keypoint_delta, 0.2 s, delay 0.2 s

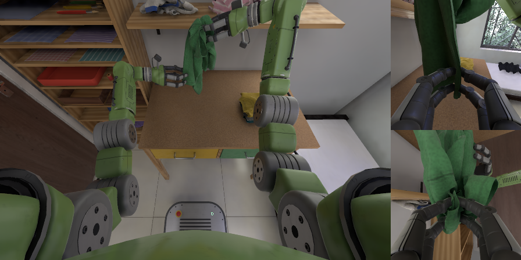R 45 248 600, -85 41 33, -36 0 -93, 1, tips 19 -11 144, 18 6 143, -18 9 145, -18 -8 144. L -52 427 570, 95 22 20, 21 -1 -98, 1, tips 19 10 146, 18 -7 146, -18 -7 146, -18 9 145. Base. Head 0 57. Camera 1501, 0 84 54, 100 0 0

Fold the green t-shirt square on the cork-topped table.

R504505498499501495502501503t500520489i500473483m500471482r500528483 L496472494496513503496510503t500477487i500533478m500534478r500467479 B500500500
